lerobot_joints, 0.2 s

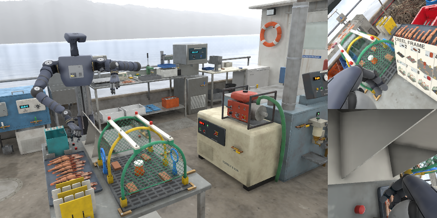R joints 60 14 -106 67 22 -29 30, 595 -7 75, 36 -22 -91, 50 87 -1, 21, tips 15 22 124, 15 72 125, 6 44 74, -10 40 66, -21 39 59. L joints 68 76 -61 122 65 -70 42, 500 319 414, 0 0 -100, -100 8 0, 38, tips 15 -21 124, 24 -73 125, 7 -73 125, -10 -40 66, -21 -39 60. Torso joints 940. Base. Camera 2417 337 829, -94 19 -29, 21 98 -3
{"right_j1.pos": 60.5, "right_j2.pos": 14.2, "right_j3.pos": -106.1, "right_j4.pos": 67.2, "right_j5.pos": 22.1, "right_j6.pos": -29.4, "right_j7.pos": 30.1, "right_grip.pos": 21, "right_thumb_x.pos": 14.6, "right_thumb_y.pos": 22.1, "right_thumb_z.pos": 124.5, "right_index_x.pos": 14.8, "right_index_y.pos": 71.5, "right_index_z.pos": 125.4, "right_middle_x.pos": 6.3, "right_middle_y.pos": 43.9, "right_middle_z.pos": 74.1, "right_ring_x.pos": -9.5, "right_ring_y.pos": 40.4, "right_ring_z.pos": 66.4, "right_little_x.pos": -21.4, "right_little_y.pos": 39.0, "right_little_z.pos": 59.5, "left_j1.pos": 67.8, "left_j2.pos": 76.1, "left_j3.pos": -61.5, "left_j4.pos": 121.6, "left_j5.pos": 65.1, "left_j6.pos": -70.1, "left_j7.pos": 42.0, "left_grip.pos": 39, "left_thumb_x.pos": 15.1, "left_thumb_y.pos": -20.5, "left_thumb_z.pos": 124.3, "left_index_x.pos": 23.9, "left_index_y.pos": -73.1, "left_index_z.pos": 125.2, "left_middle_x.pos": 6.8, "left_middle_y.pos": -73.1, "left_middle_z.pos": 125.5, "left_ring_x.pos": -9.7, "left_ring_y.pos": -40.1, "left_ring_z.pos": 65.7, "left_little_x.pos": -21.4, "left_little_y.pos": -39.0, "left_little_z.pos": 59.6, "t1.pos": 940.3, "forward.pos": 0.0, "left.pos": 0.0, "turn_left.pos": 0.0}

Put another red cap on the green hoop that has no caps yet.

{"right_j1.pos": 58.9, "right_j2.pos": 13.1, "right_j3.pos": -106.7, "right_j4.pos": 62.9, "right_j5.pos": 19.6, "right_j6.pos": -24.6, "right_j7.pos": 29.9, "right_grip.pos": 22, "right_thumb_x.pos": 14.9, "right_thumb_y.pos": 22.8, "right_thumb_z.pos": 124.5, "right_index_x.pos": 14.5, "right_index_y.pos": 71.5, "right_index_z.pos": 125.4, "right_middle_x.pos": 6.1, "right_middle_y.pos": 44.0, "right_middle_z.pos": 73.7, "right_ring_x.pos": -9.5, "right_ring_y.pos": 40.4, "right_ring_z.pos": 66.4, "right_little_x.pos": -21.1, "right_little_y.pos": 38.2, "right_little_z.pos": 58.8, "left_j1.pos": 67.8, "left_j2.pos": 76.1, "left_j3.pos": -61.5, "left_j4.pos": 121.7, "left_j5.pos": 65.1, "left_j6.pos": -70.1, "left_j7.pos": 42.0, "left_grip.pos": 39, "left_thumb_x.pos": 15.0, "left_thumb_y.pos": -20.2, "left_thumb_z.pos": 124.3, "left_index_x.pos": 23.9, "left_index_y.pos": -72.5, "left_index_z.pos": 125.2, "left_middle_x.pos": 6.8, "left_middle_y.pos": -73.1, "left_middle_z.pos": 125.5, "left_ring_x.pos": -9.7, "left_ring_y.pos": -40.1, "left_ring_z.pos": 65.8, "left_little_x.pos": -21.3, "left_little_y.pos": -39.0, "left_little_z.pos": 59.0, "t1.pos": 940.7, "forward.pos": 0.2, "left.pos": 0.0, "turn_left.pos": 0.0}
